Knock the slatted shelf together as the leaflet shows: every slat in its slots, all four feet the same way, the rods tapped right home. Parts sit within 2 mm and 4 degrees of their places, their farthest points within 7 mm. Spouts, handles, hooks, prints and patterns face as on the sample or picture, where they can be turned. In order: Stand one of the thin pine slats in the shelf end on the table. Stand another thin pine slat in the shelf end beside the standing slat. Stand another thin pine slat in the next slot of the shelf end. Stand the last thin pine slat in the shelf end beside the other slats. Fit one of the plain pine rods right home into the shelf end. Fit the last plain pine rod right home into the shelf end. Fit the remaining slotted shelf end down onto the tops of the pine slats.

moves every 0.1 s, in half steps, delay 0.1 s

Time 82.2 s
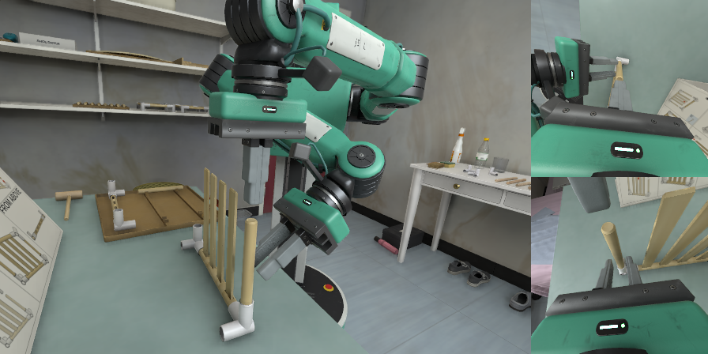C515 R504556340432563463452500588025e477488420 L499531336500600499414499450000e566482402

R512488557505500491500 L500490504
R483494574510500483500 L500486504
R461496588514498477500 L498484504e488492505
R447498596516498474500 L498482504e486488505
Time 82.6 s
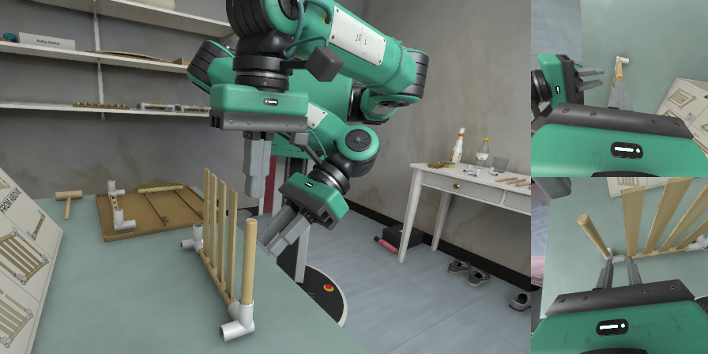C515 R505554353438571466451499587025e470482420 L499528336499600499414499450000e566481403

R442498600518500474500 L499480506
R442500602518500474500 L501478508
R444500602518500474500 L501478508
R444498600520500474500 L501478510
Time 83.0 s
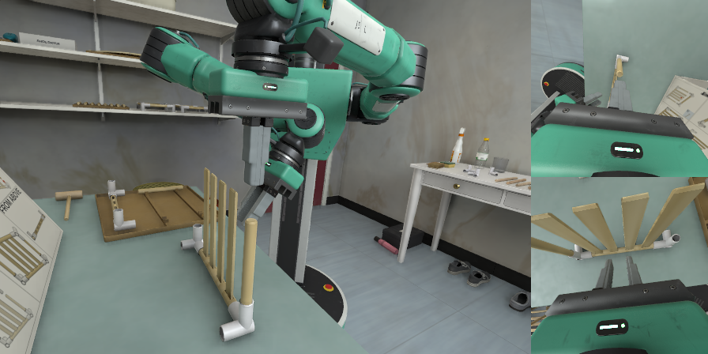C515 R493554374453584474449499586025e442475425 L499524337500600499414499450000e566478403

R442498600520500474500 L499478512
R444498602517498472500 L498478516
R444498602517498472500 L498480520
R444498600518500474500 L498480522
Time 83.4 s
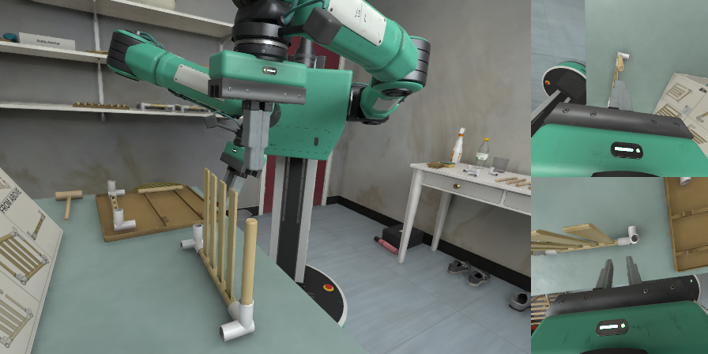C515 R481553395472595485447498585025e416476436 L498520339500600499414499450000e567476403

R444498600518500474500 L496482524
R444502600520498474500 L497482526
R439508596520498474500 L497482528
R435514593518500474500e411528615 L497482530
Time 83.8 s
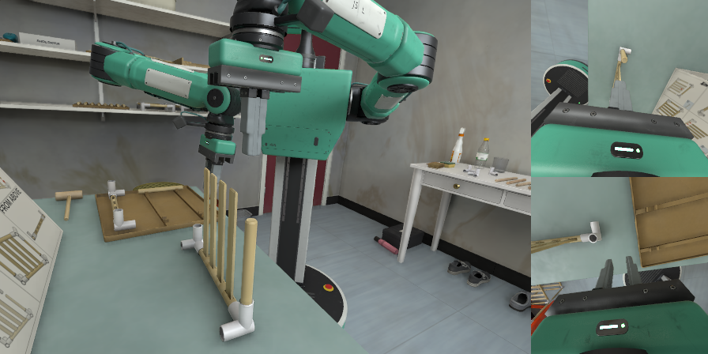C515 R468553416490599497446497584025e394479454 L497516344500600499414499450000e570474403

R432516589516500474500e420528625 L495484531
R434518587518498476500e432530625 L495484531
R434518587518498476500e445530630 L497484528
R434518587518498476500e455532637 L499486526e500490500
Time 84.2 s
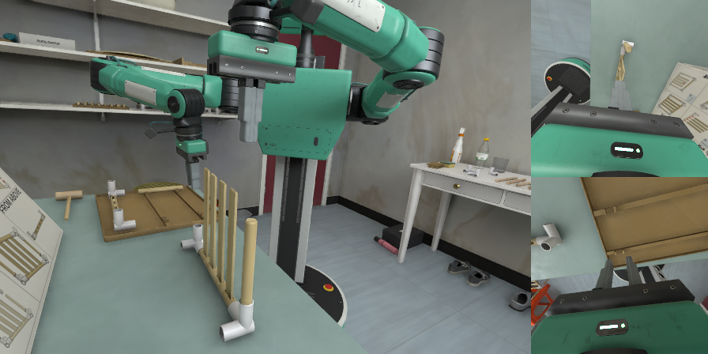C515 R453557435509599509445498583025e376486481 L495513350500600499414499450000e573472403

R432516587516498476500e466528640 L498486524
R432518587516498476500e477522635 L498488522
R434518585516498476500 L498492520
R432516585518498476500 L499490514
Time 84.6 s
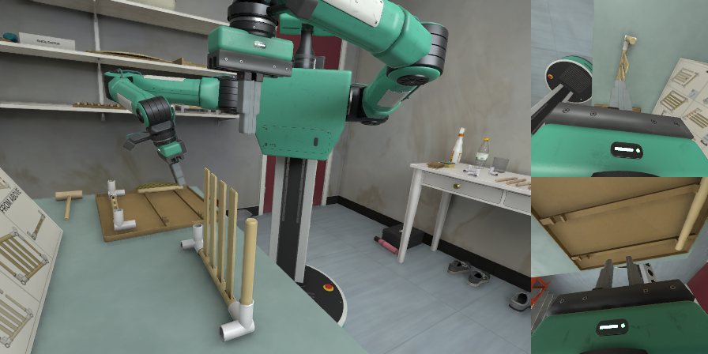C515 R438561454527594520443499582025e368492512 L494511355500600499414499450000e574470403

R432516587518498476500 L501494512
R434514583516498476500 L501494510
R436514581516498476500
R447514570514498481500 L502496504
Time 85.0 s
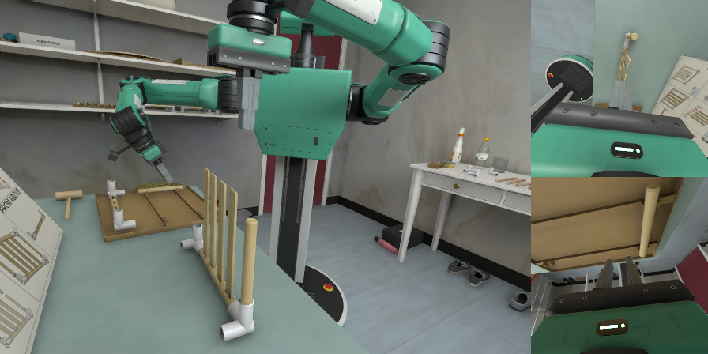C515 R423565472544584531442500582025e370495538 L494510357500600499414499450000e575469403

R459514552511498487500 L502498504
R475514531505500493500
R489514515504500498500
R499512506
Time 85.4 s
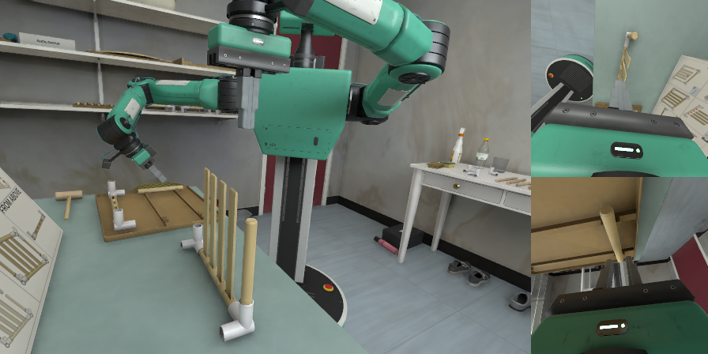C515 R415568482552577537442500581025e372495548 L494509358500600499414499450000e575469403

R502508502
R502506500
hold
hold
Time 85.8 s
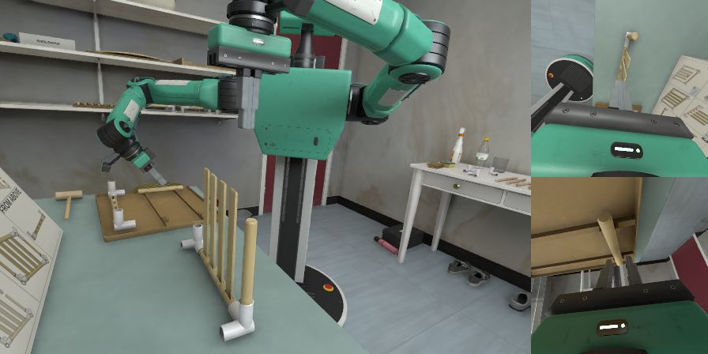C515 R415571482552577537442500581025e372495548 L494509357500600499414499450000e575469403

R502498502
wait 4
R504498500 L504496502
R506498499
hold
hold
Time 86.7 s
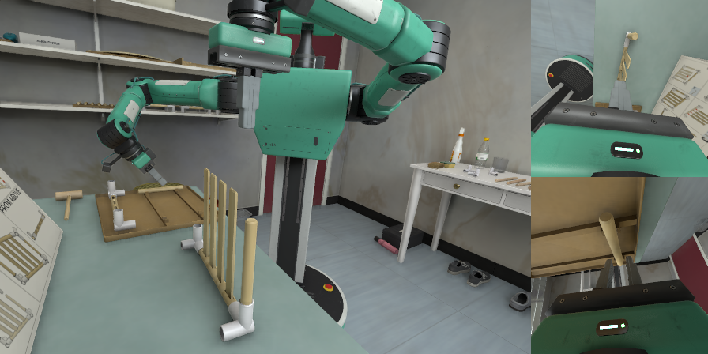C515 R416571481551577537442500581025e372495547 L494509357500600499414499450000e575469403

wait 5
R502500502
R502506500
R502510498
R500516498498502502500
R500520500
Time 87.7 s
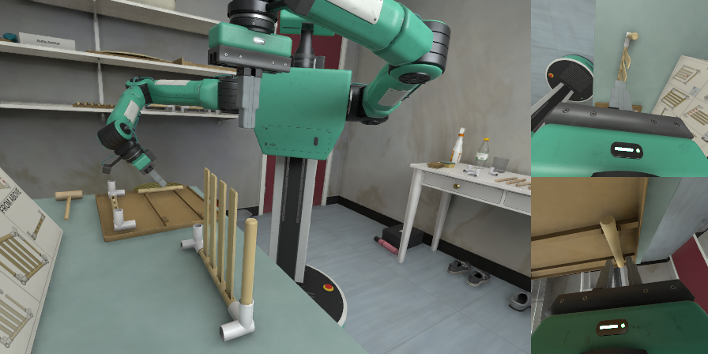C515 R416572481551577537442500581025e371495546 L494509357500600499414499450000e575469403

R502520500500502500500
R502516500
R502512502
R502508502
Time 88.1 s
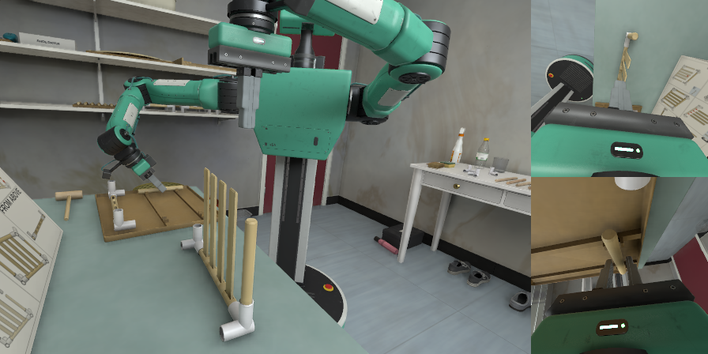C515 R415577481552577536443500582025e371494544 L494509357500600499414499450000e575469403

hold
hold
R502498502500500502482
hold
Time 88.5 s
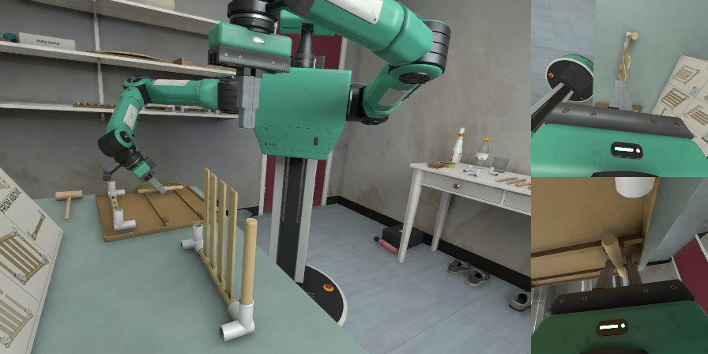C515 R415578481552577536443500582025e371495544 L494509357500600499414499450000e575469403

hold
hold
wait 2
R500494500
R502482500
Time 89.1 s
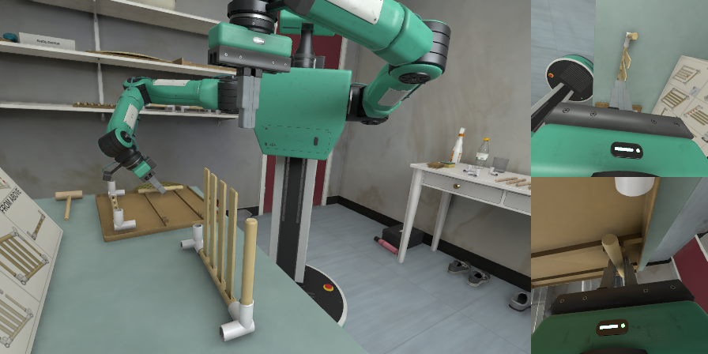C515 R415578481551578537443499582015e371494544 L494509357500600499414499450000e575469403

R504470500498500500500e505504514
R509458489494500505500e503506512
R518450476493502511500e500504502
R528452459490502519500
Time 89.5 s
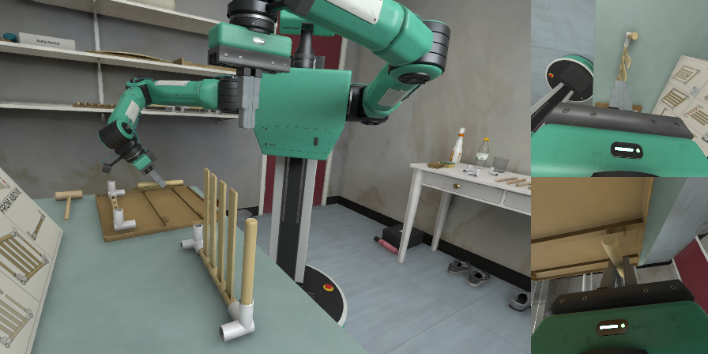C515 R416571479549580534443500582015e371495546 L494509357500600499414499450000e575469403

R536456442484502526500
R543458431481502530500
R545460427479502532500
R545460427477502532500
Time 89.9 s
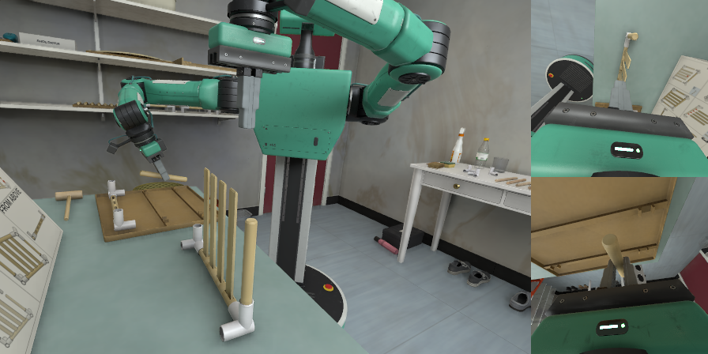C515 R424562466532592524444498583015e370495539 L494509357500600499414499450000e575469403

R545458427477502532500
R545458427479502532500
R545460427479502532500e506472379
R545466427479502532500e514462374
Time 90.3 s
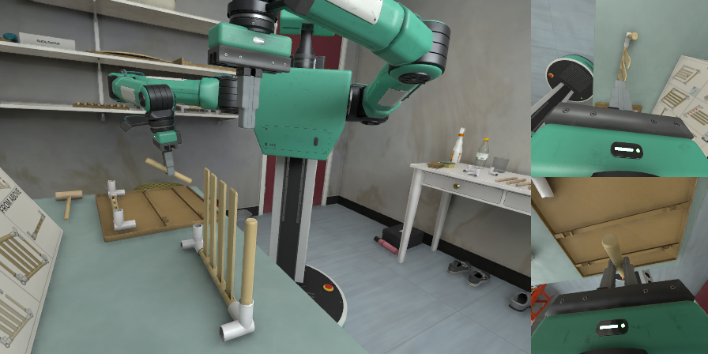C515 R434553450509599508446498584015e368492519 L494509357500600499414499450000e575469403

R545472427479502534500e523464367
R545480427479502534500e535470364
R545488427479502532500
R543490427477502532500
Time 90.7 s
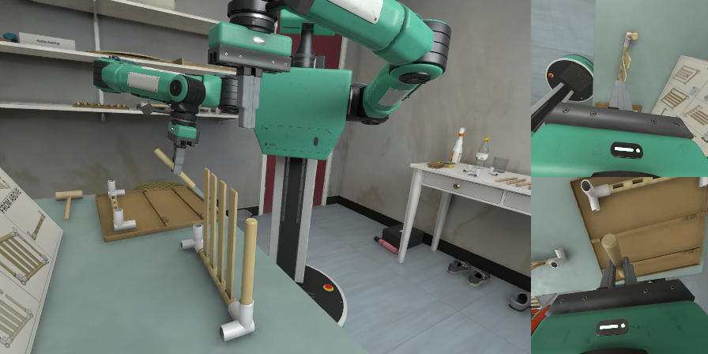C515 R443548433484598493448497585015e373484490 L494509357500600499414499450000e575469403

R545490427477502532500
R545490427479502534500
R545490429479502534500e583478387
R545488429479500532500e592470398
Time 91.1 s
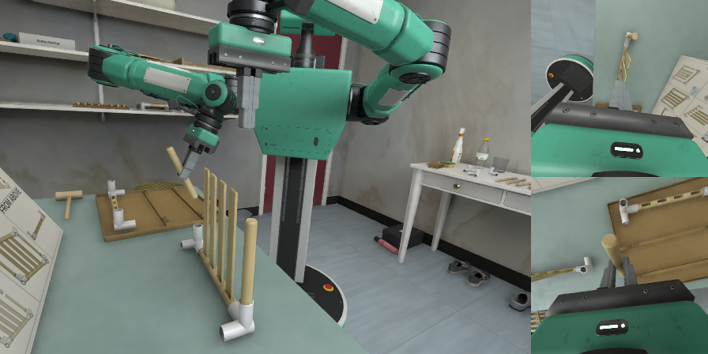C515 R452547417460589479450498587015e386480463 L494509357500600499414499450000e575469403

R545488431479500532500e603454407
R544490435479502530500e613440419
R540492440481502528500e608452433
R533496450486500523500
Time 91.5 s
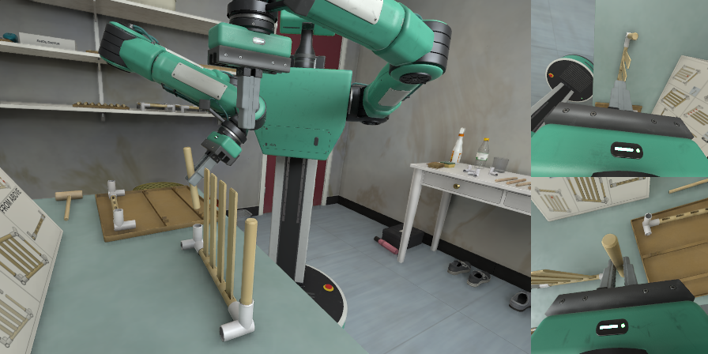C515 R462545402440573467451500587015e408470442 L494509357500600499414499450000e575469403

R523502466490500517500
R512506483493500509500
R506508495 L500498504
R502506500
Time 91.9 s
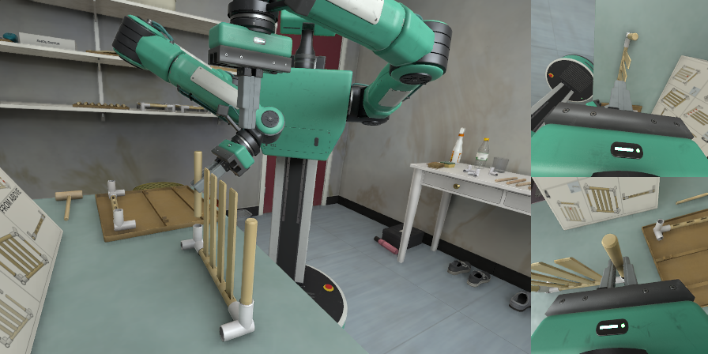C515 R466546395432563462452500588015e422468434 L494509357500600499414499450000e575469403

R500504502
R500502502
hold
hold
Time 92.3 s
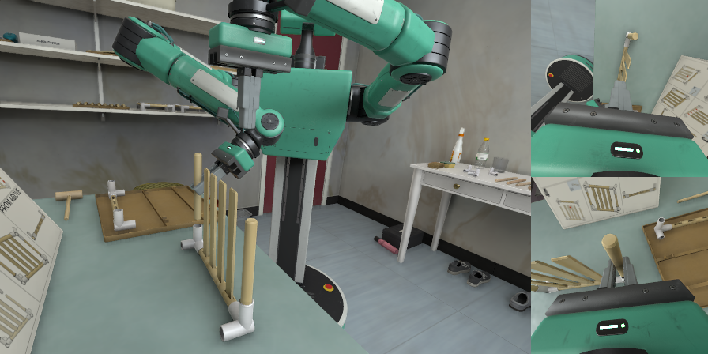C515 R466547395433564462452500587015e422469434 L494509357500600499414499450000e575469403

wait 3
R502500502 L500498504
R502504502 L499500508502498498500
R502510502500500502500 L490506519502492498500
R502516502 L481512534504484496500
R502518502 L469518551507474493500
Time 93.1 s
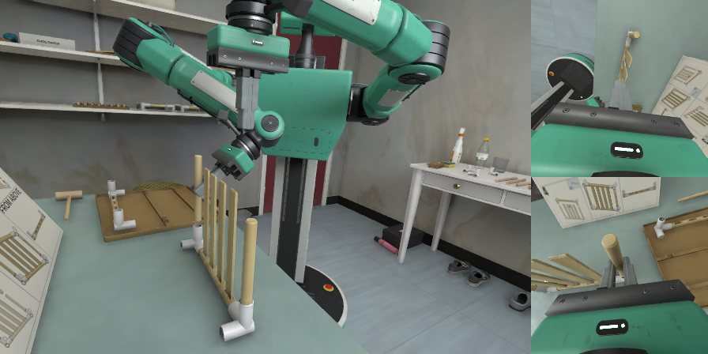C515 R466549395432563463452500588015e423470433 L493510359501600500415501447000e574469403

R502518502502500500500 L460522566509468493500
R500520502 L455526573509466493500e462510506
R502518504502500498500 L455528575509464493500e460512506
R500518504 L455528573509464491500e457516508
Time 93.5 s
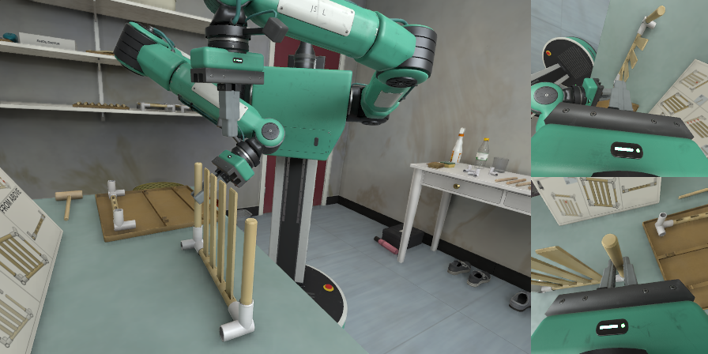C515 R466552395432563463452499588015e424472432 L485515372505600507429508430000e568471404

R500518502 L455528571509464491500e455518509
L456526565509466493500e463516510
L462526558510470495500
L469524549508476495500
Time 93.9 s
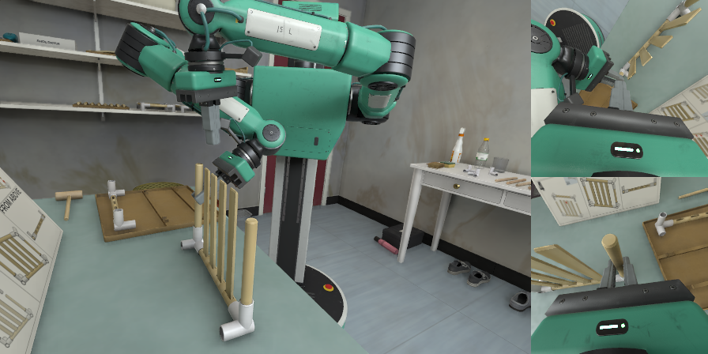C515 R466553395431563463452500588015e424473432 L475521387508598515451517415000e560474406

L476522539506480495500
L485518528504486498500
L490516517502490498500
L495512509
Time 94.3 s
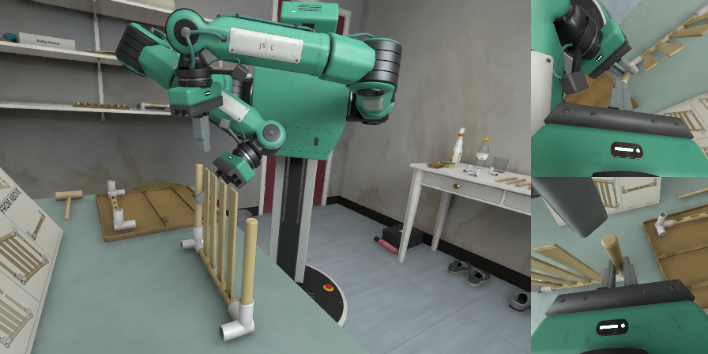C515 R466553395431563463452499588015e424473432 L469526396509597521465523409000e555477407

L498508504
L502504502
hold
hold
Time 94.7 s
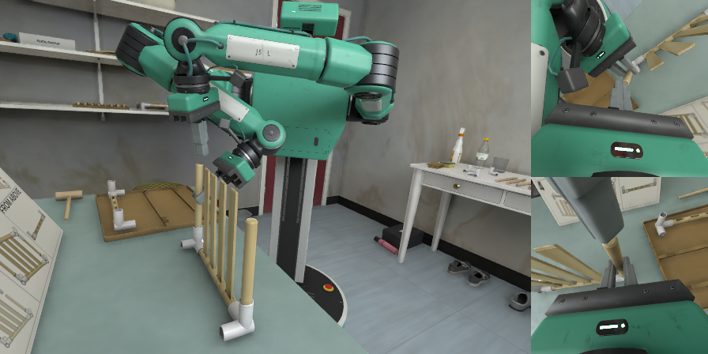C515 R466553395431563463452499588015e424473432 L468528397509597521467523408000e554478407

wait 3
L502498498
hold
hold
L500500500
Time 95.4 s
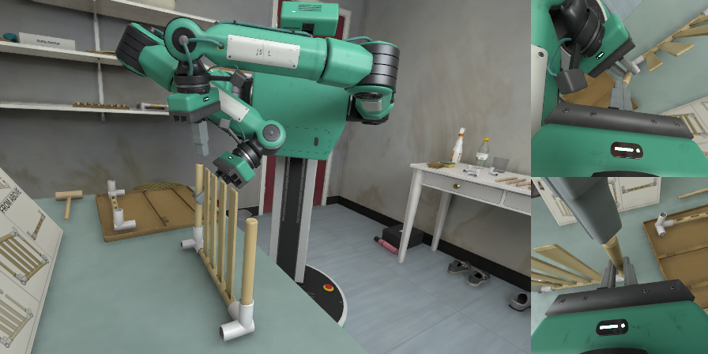C515 R466553395431563463452499588015e424473432 L468528397509597521467523408000e554478407

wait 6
L500504502
L498512502500500502500
L498518502
R500518502 L498518502
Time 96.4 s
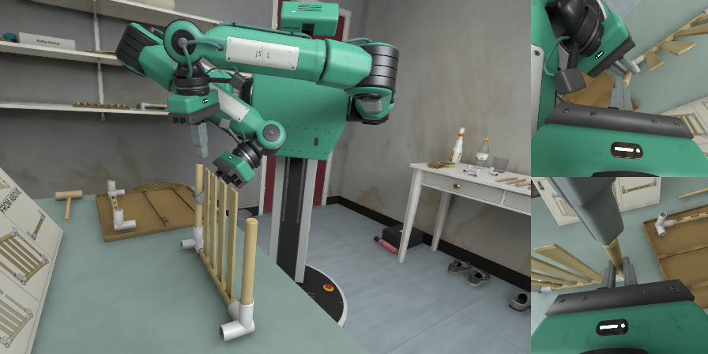C515 R466553395431563463452499588015e424473432 L468530397508597521467523409000e554479407

R500520502 L500518502
R500524502 L500520502
R500526502 L502524500
R500526502 L502532500
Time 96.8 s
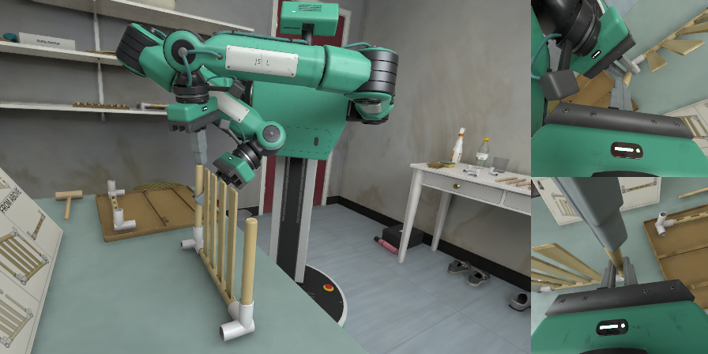C515 R466553395431562463452499588015e424473432 L467533398508597521467523408000e554481406

R500528502 L502540500
R500526502 L502544500e500520498
R500522502502500498500 L504544502e500516498
L504540502
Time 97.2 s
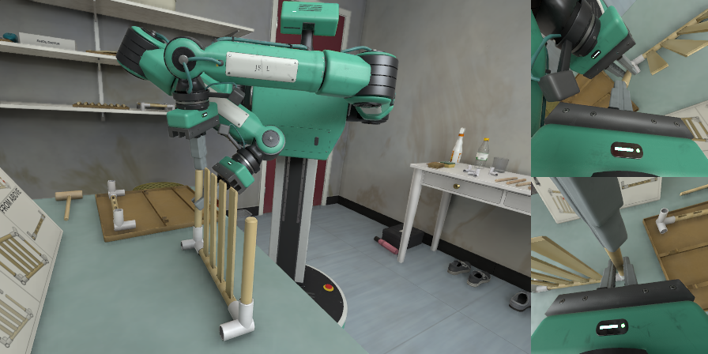C515 R466556395432563463452499588015e425475431 L467536398507597521466522408000e554483406

L504536502
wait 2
L504532502
L504528500
R500504502 L502514500
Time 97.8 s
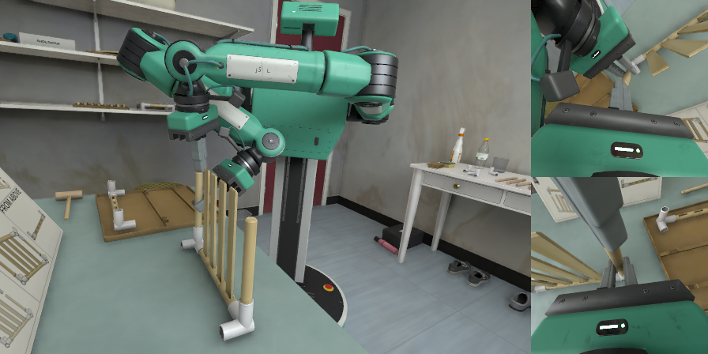C515 R466557395431563463452499588015e425476431 L467537398507598521466522408000e554483406

R500500502500498498500 L502498500
L502480502
L504464502
L502468504
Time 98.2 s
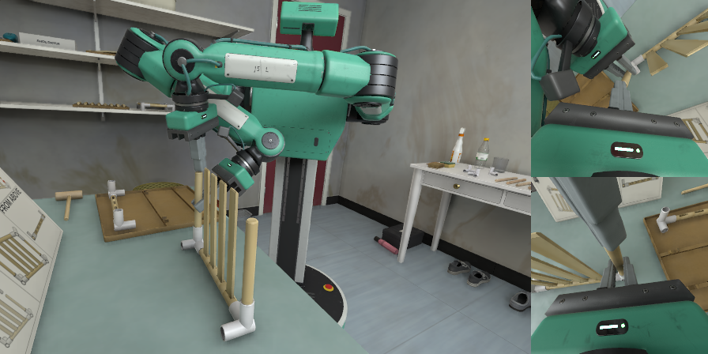C515 R466557395432563463451499587015e425475431 L467536397508597522467523409000e554482406

L502482502
L502494502
hold
hold
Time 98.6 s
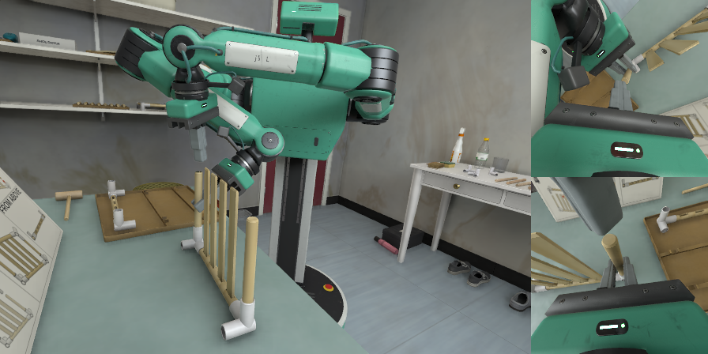C515 R466557395432563462451499587015e424475431 L467531397508597521467523409000e554480407

hold
hold
L502500504
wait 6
R502500502500502500510
hold
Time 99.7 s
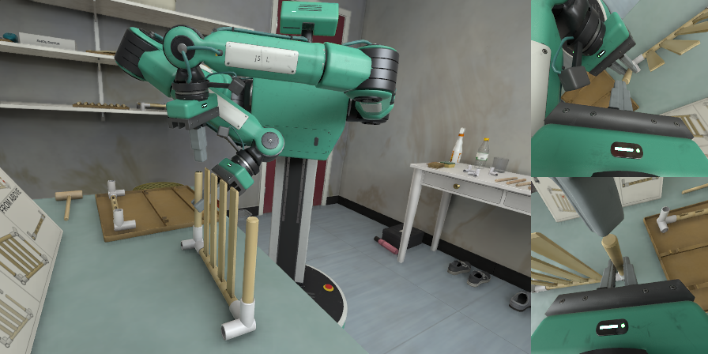C515 R466557395432563462451500587015e424475431 L467531397508597521467523409000e554480407

hold
hold
hold
hold
R511496507 L502494502
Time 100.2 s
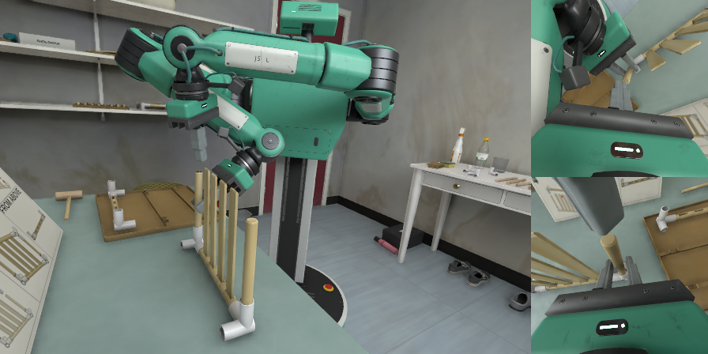C515 R466557395432563463452499588025e425476431 L467531398508597521467523409000e554480407

R523494514 L502490502
R538490520e535488486 L504486502
R549488527e555474483 L504484502
R557488530e564468482 L504478502
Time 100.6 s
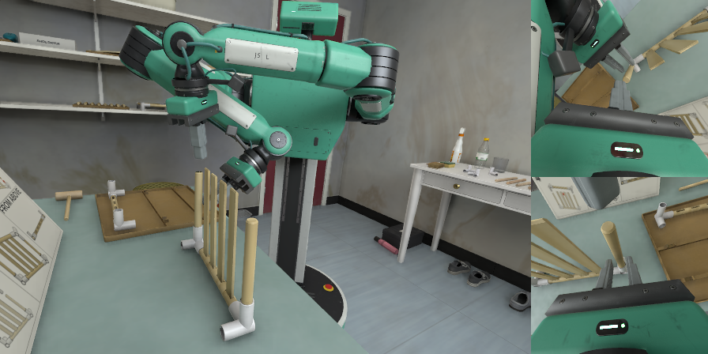C515 R472556398432563463452500588025e428474430 L467529397508597521467523409000e554479407

R558488534e569464485 L504474502
R548488537500504496500e543488490 L504472500
R530490541499512492500e510514495 L506474495498500500500
R508492543497518488500e484516502 L507476489
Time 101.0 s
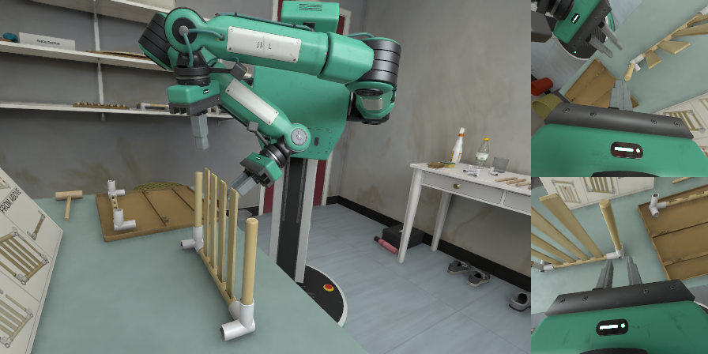C515 R483554406432564464454501589025e441468426 L468524397508597521467523408000e554476407

R488494545494524484500e463514508 L511476485498500502500
R477496549494530480500e447514513 L516478480496500502500
R471498553496532480500e442510520 L522482476494500503500
R471498551496532480500 L523486470494498501500
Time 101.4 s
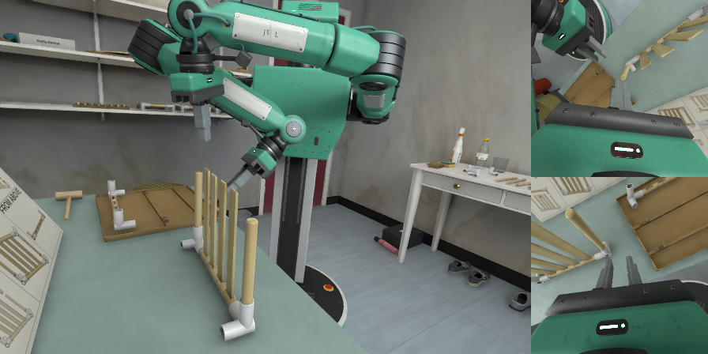C515 R480553416435572475472509596025e434471428 L471520393507598519466520408000e556474407

R473496549494534479500 L525486465494500501500
R473496551494534479500 L527486465494500503500
R473498551496532480500 L528488463494500503500e520492494
R471498549496532480500 L528490463494500503500e520488496
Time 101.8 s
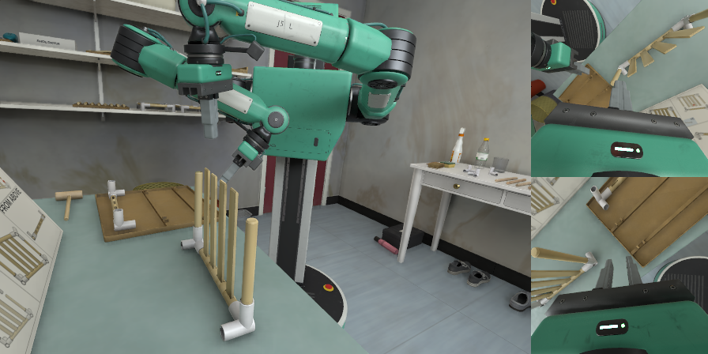C515 R473552427442581487499515599025e421473434 L476517385506599515467516407000e561472406

R469498547494532479500 L528490463494500503500
R458502542494532479500 L528490463494500503500
R441506532496532480500 L526488463494500501500
R424512522496532480500 L528488463494500501500
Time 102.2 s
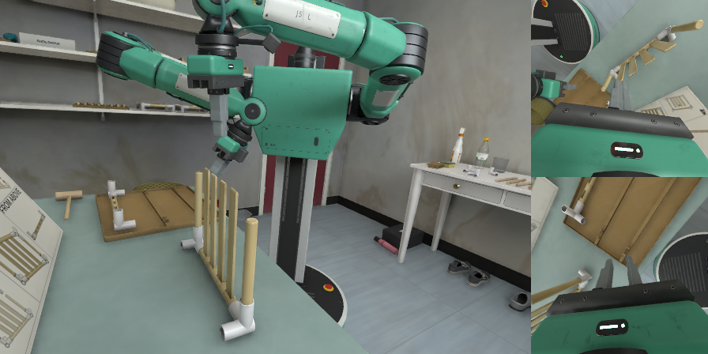C515 R465553436454589496525517595025e405475444 L481515376504599511466511407000e565470405

R409518511496530480500 L528488463494500503500
R400520506494530480500 L528488463492500503500
R398520504494532480500e416526641 L528488463
R398520504494532480500e432526641 L527490465494500501500
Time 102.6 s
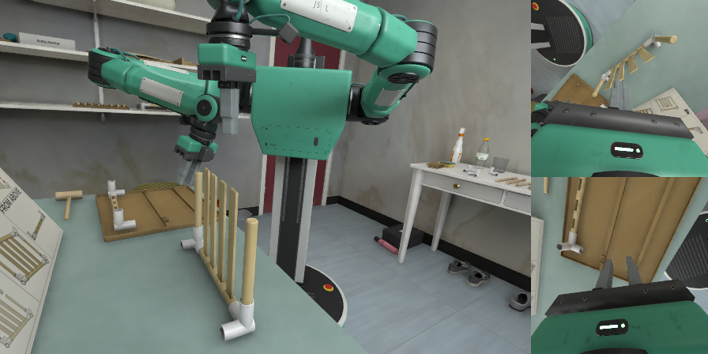C515 R444557438468595502549515586025e382481470 L487513368503600506466506406000e570469404

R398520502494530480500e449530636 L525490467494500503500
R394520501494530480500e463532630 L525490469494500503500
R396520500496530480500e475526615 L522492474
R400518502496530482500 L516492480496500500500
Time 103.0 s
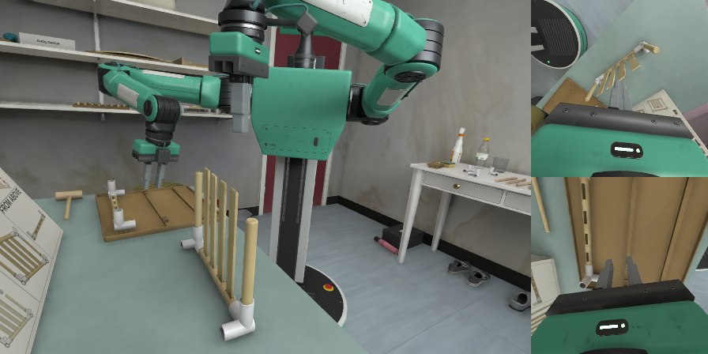C515 R421562438484599504569508572025e370487501 L492511360502600502466503406000e573468403

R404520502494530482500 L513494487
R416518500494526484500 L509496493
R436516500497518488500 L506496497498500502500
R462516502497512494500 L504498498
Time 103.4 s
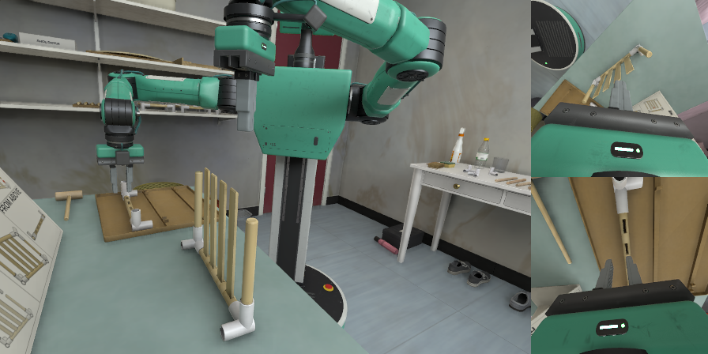C515 R401566438498600503583500556025e368492520 L494510358501600501466501406000e574468403

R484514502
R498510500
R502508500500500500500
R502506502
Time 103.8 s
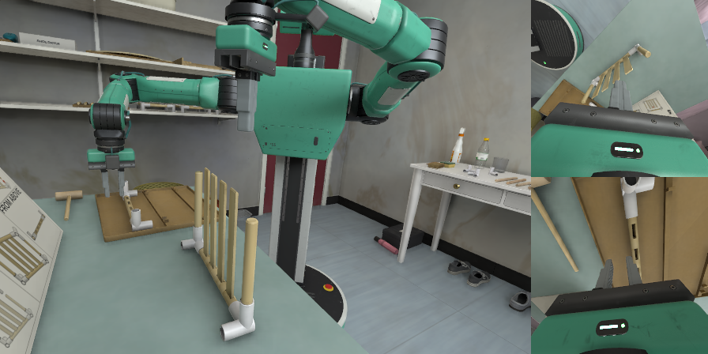C515 R397569438500600502585499553025e368492523 L494510357501600500466501406000e574468403

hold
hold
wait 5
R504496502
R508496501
